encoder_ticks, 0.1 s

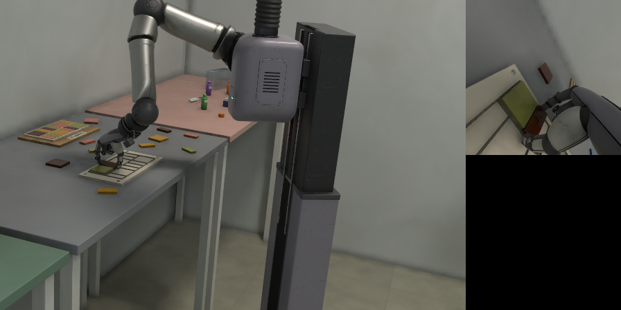R joints 115 9 33 119 62 70 -39, 432 -98 25, -3 -20 -98, 87 -49 8, 28, tips 12 14 104, 12 71 105, 5 37 53, -9 36 46. Torso joints 770. Base. Camera 471 1589 605, -21 -93 -30, -98 19 9
3353,2154,2422,3401,2755,2846,1605,28,12,14,104,12,71,105,5,37,53,-9,36,46,770,0,0,2048

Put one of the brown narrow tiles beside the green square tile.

3355,2158,2424,3401,2762,2841,1597,31,12,11,104,12,73,105,5,37,54,-9,36,47,770,0,0,2048
